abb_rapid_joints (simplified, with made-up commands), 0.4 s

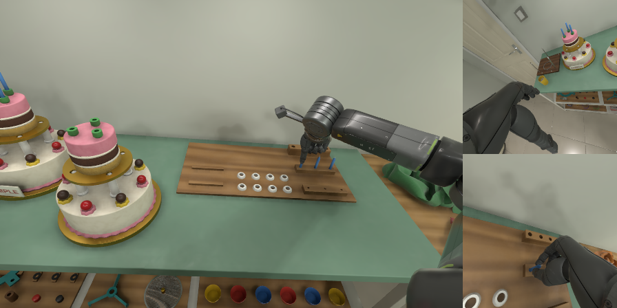R joints 130 85 -122 98 -124 80 -102, 456 -590 61, 0 0 -100, 46 -89 0, 0, tips 15 38 125, 16 57 125, 6 44 73, -10 40 65, -21 39 59. L joints 149 65 -98 94 96 -94 28, 461 371 356, 0 0 -100, -100 0 0, 96, tips 15 12 123, 21 -106 124, 4 -106 125, -13 -107 122, -28 -104 102. Torso joints 197. Base. Head -35 30. Camera 139 -52 475, 63 -50 -59, -57 -82 8
T_ROB_R: MoveAbsJ [129.7,85.3,-122.4,98.2,-123.9,79.6,-101.6], v10, fine, tool0;
T_ROB_R: g_MoveTo 0.0;
T_ROB_R: Set_thumb [15.1,38.2,124.7];
T_ROB_R: Set_index [15.9,57.3,125.3];
T_ROB_R: Set_middle [6.0,43.6,73.3];
T_ROB_R: Set_ring [-10.0,40.1,65.4];
T_ROB_R: Set_little [-21.4,39.3,59.1];
T_ROB_L: MoveAbsJ [149.2,65.3,-98.4,93.8,96.2,-94.0,28.3], v10, fine, tool0;
T_ROB_L: g_MoveTo 96.0;
T_ROB_L: Set_thumb [15.0,12.0,123.1];
T_ROB_L: Set_index [21.1,-105.7,124.2];
T_ROB_L: Set_middle [4.0,-106.2,125.3];
T_ROB_L: Set_ring [-12.5,-106.9,121.5];
T_ROB_L: Set_little [-28.1,-104.4,102.2];
Set_torso [196.6];
Set_base [0.0,0.0,0.0];
Set_head [-34.9,29.7];

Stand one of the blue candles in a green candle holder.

T_ROB_R: MoveAbsJ [132.3,85.2,-118.9,98.0,-122.0,83.8,-106.3], v80, fine, tool0;
T_ROB_R: Set_thumb [16.1,47.2,121.7];
T_ROB_R: Set_index [16.9,49.3,123.3];
T_ROB_R: Set_middle [6.0,43.6,69.2];
T_ROB_R: Set_ring [-9.9,40.0,60.9];
T_ROB_R: Set_little [-20.3,40.3,54.8];
Set_base [-0.2,-0.1,0.0];
